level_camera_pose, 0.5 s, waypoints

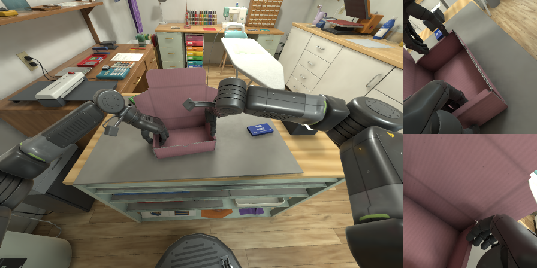R 46 375 385, 0 100 0, -15 0 99, 62, tips 15 6 124, 21 83 126, 4 82 125, -13 83 122, -28 85 110. L -171 435 341, -5 100 -1, -98 -5 -19, 9, tips 15 -37 122, 20 -61 124, 4 -62 124, -12 -62 120, -27 -63 109. Base. Head -9 39. Camera 468, 2 74 67, 100 -3 0
R511594346500600500485500599062t500500500i500500500m500500500r500500500l500500500 L457609335495600499402495481009t500500500i500500500m500500500r500500500l500500500 B500500500 E500500

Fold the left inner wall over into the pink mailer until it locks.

R511595346500600500484500599060t500504500r501500500 L458608335496600499402496481000t500496498r500500501l500499500
